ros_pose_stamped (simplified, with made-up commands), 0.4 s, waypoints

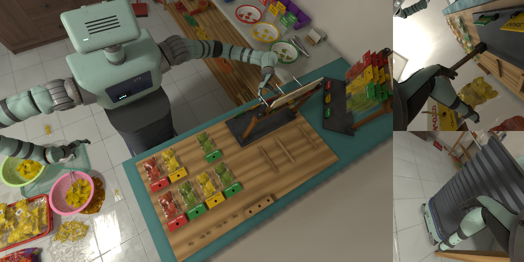R 63 -378 696, 1 0 -100, -50 87 -1, 81, tips 13 -10 103, 18 89 104, 3 90 105. L 417 556 977, 98 0 -22, 0 100 -1, 81, tips 13 13 102, 18 -92 103, 3 -92 104. Base. Camera 663 -43 1749, -33 24 -91, 51 86 4
right_pose: {position: {x: 0.0626, y: -0.3781, z: 0.6960}, orientation: {x: -0.259, y: 0.966, z: -0.003, w: 0.004}}
right_gripper: {position: 0.0806}
right_thumb: {thumb_x: 0.0126, thumb_y: -0.0103, thumb_z: 0.1033}
right_index: {index_x: 0.0178, index_y: 0.0890, index_z: 0.1043}
right_middle: {middle_x: 0.0034, middle_y: 0.0896, middle_z: 0.1053}
left_pose: {position: {x: 0.4171, y: 0.5563, z: 0.9772}, orientation: {x: -0.004, y: 0.779, z: -0.001, w: 0.626}}
left_gripper: {position: 0.0806}
left_thumb: {thumb_x: 0.0129, thumb_y: 0.0129, thumb_z: 0.1024}
left_index: {index_x: 0.0176, index_y: -0.0919, index_z: 0.1031}
left_middle: {middle_x: 0.0034, middle_y: -0.0916, middle_z: 0.1040}
base: {forward: 0.0000, left: 0.0000, turn_left: 0.000}

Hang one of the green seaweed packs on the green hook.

right_pose: {position: {x: 0.0627, y: -0.3782, z: 0.6959}, orientation: {x: -0.259, y: 0.966, z: -0.003, w: 0.005}}
left_pose: {position: {x: 0.3692, y: 0.5576, z: 0.9769}, orientation: {x: -0.003, y: 0.779, z: -0.002, w: 0.627}}
left_thumb: {thumb_x: 0.0130, thumb_y: 0.0133, thumb_z: 0.1023}
left_index: {index_x: 0.0176, index_y: -0.0922, index_z: 0.1027}
left_middle: {middle_x: 0.0034, middle_y: -0.0918, middle_z: 0.1038}
